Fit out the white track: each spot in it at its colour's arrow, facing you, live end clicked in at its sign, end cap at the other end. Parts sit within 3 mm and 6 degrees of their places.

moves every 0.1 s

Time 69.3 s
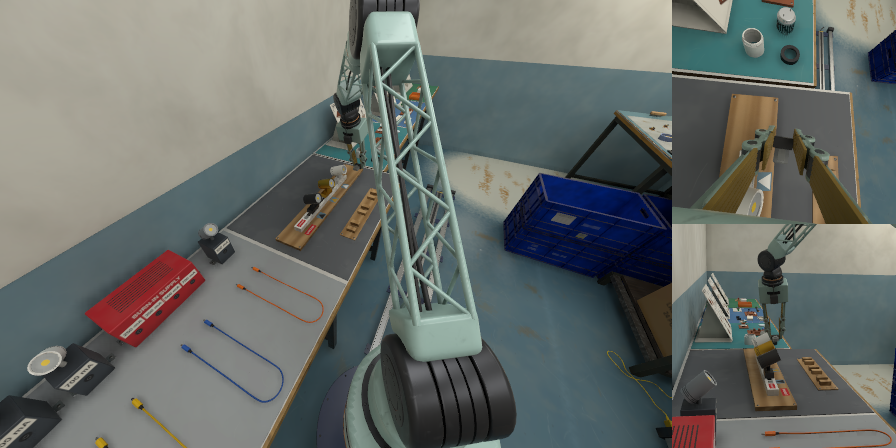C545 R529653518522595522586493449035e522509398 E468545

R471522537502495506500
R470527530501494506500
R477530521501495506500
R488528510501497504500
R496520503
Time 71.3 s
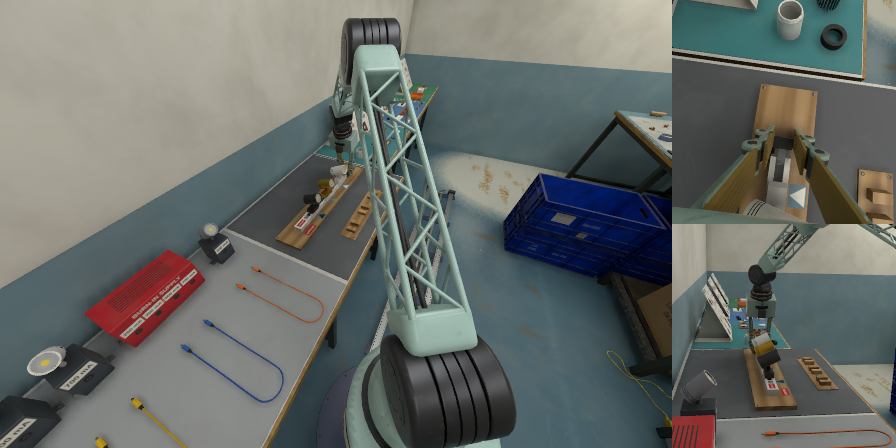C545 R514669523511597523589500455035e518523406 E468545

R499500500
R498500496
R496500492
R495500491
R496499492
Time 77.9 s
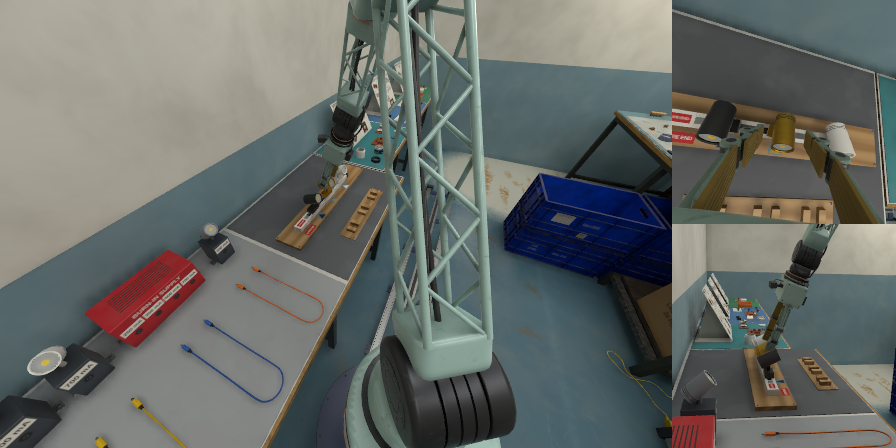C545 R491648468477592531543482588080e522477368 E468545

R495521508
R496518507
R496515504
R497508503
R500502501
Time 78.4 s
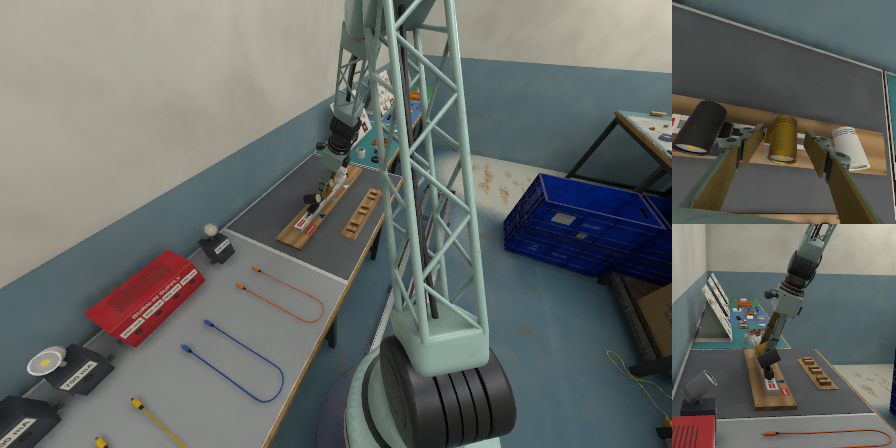C545 R488655471477592531543481588080e520483374 E468545

hold
R500500500500500501460
R500500500500500500460
R500500500500500500460
R499500500500500500460
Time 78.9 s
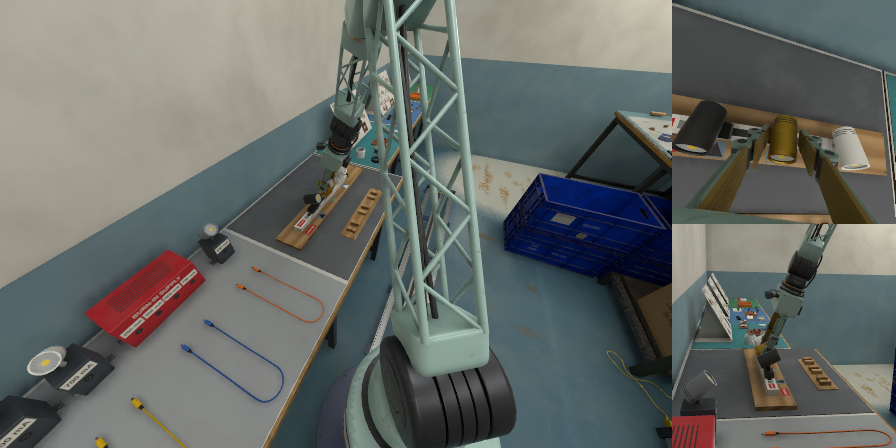C545 R489655471476592531544481588050e520483374 E468545

R501500500500500500460
R500500500500500500460
R500500500500500500490
R500500500500500500490
R500500500500500500490
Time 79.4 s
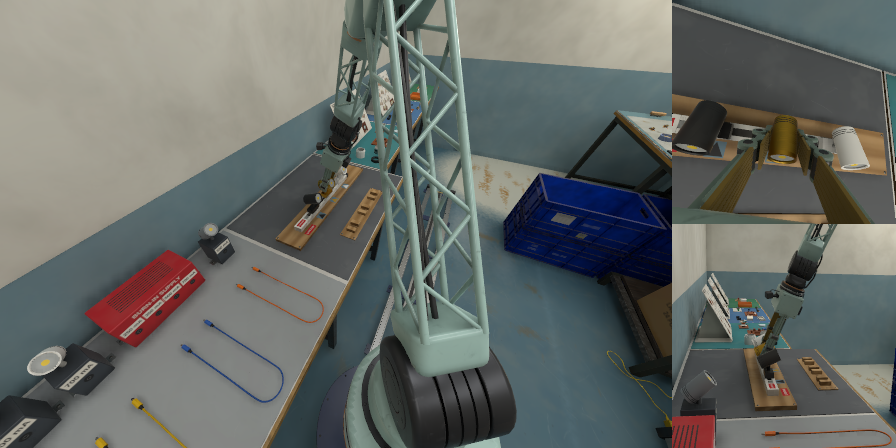C545 R489655471476592531544481588045e520483374 E468545

hold
hold
hold
hold
R500500500500497500500
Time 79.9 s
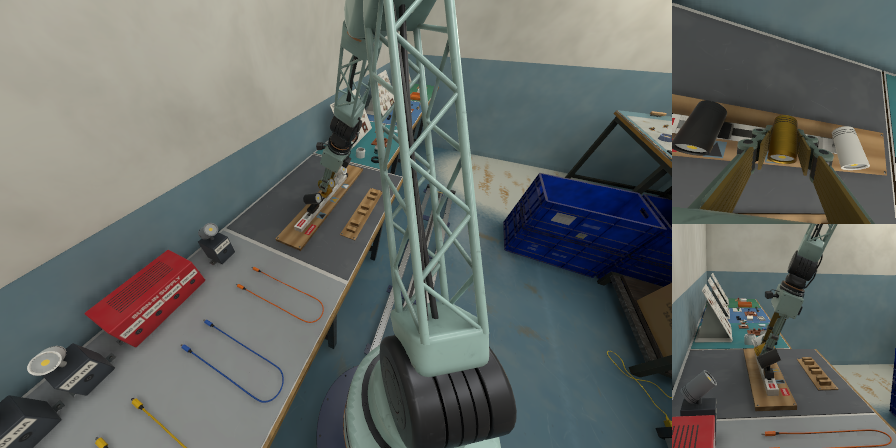C545 R489655471476592531543481588045e520483374 E468545

R501500501500495500500
R501500502500494500500
R500500502500495500500
R500500501
hold
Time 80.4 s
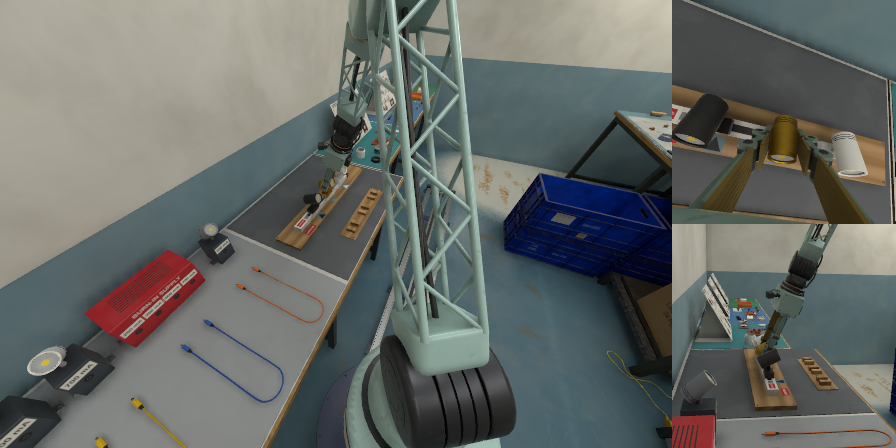C545 R489655471474592529536481591045e521484376 E468545

hold
hold
R500500500500500500527
hold
hold
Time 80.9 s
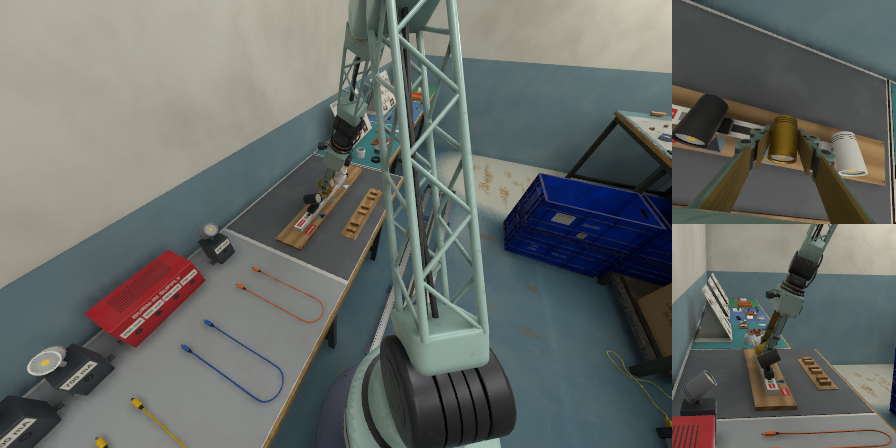C545 R489655471474592529536481591050e521484376 E468545

hold
hold
hold
R500498499
R503488496
R506477493
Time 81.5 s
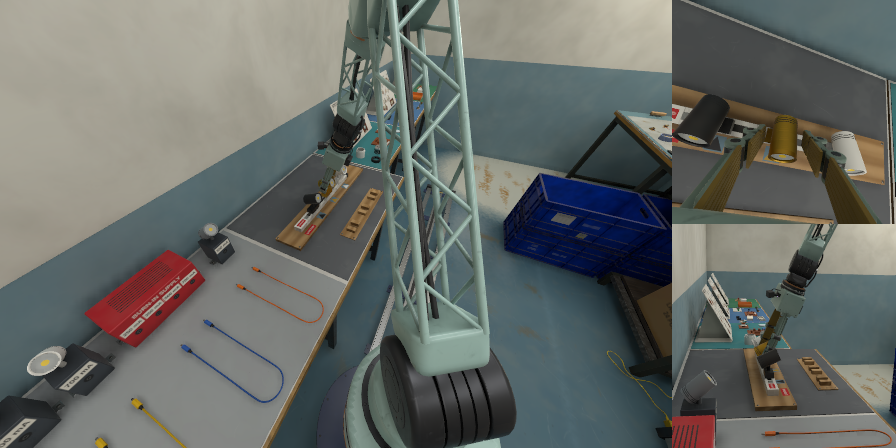C545 R489653470474592529536481591072e522482374 E468545

R508470490
R509467490499500500518
R509465490
R509462491
R508458493
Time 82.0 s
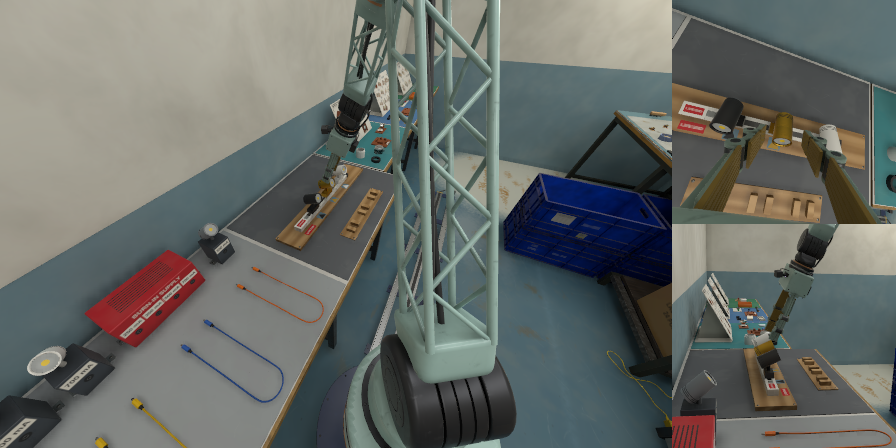C545 R494635465474592530537481591072e526471360 E468545

R507454493
R505453493
R505456494
R504465496
R503475498
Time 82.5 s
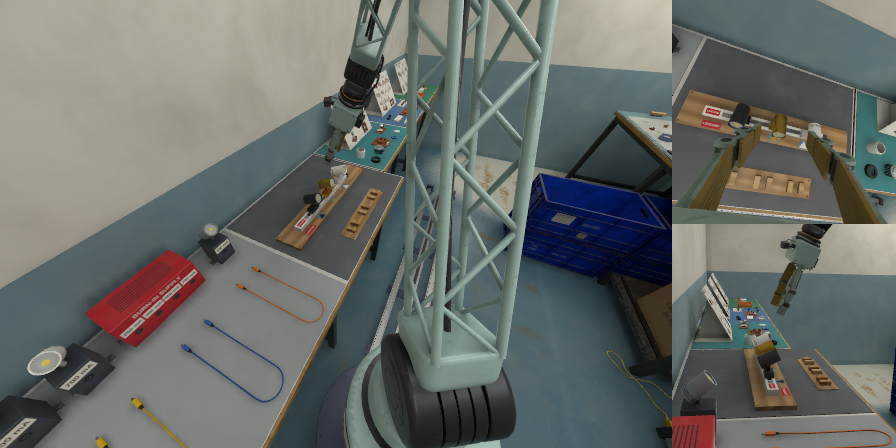C545 R497612462474592530537481591090e529461345 E468545

R501488500
R500496500500499500500
hold
R500501500
hold
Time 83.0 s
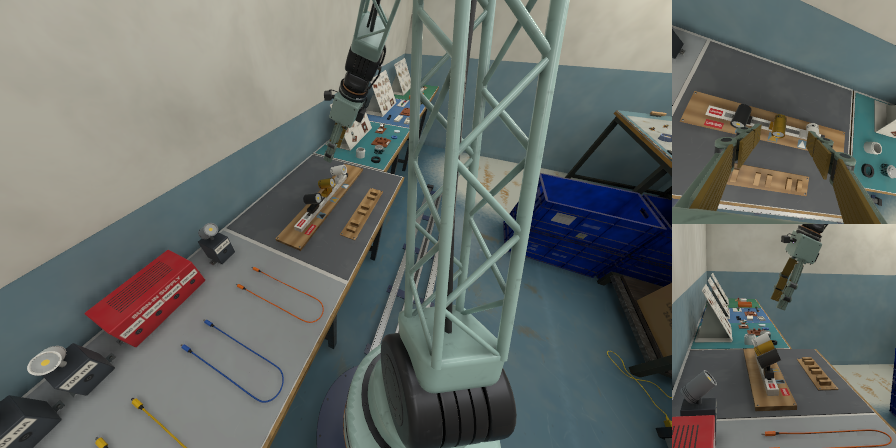C545 R497608462474592529536481592090e529460343 E468545

hold
hold
hold
hold
hold
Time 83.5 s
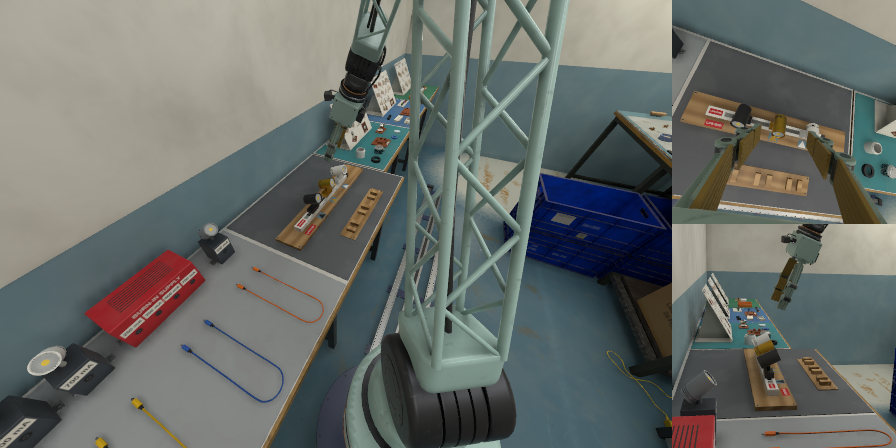C545 R497608462474592529536481592090e530460343 E468545

done
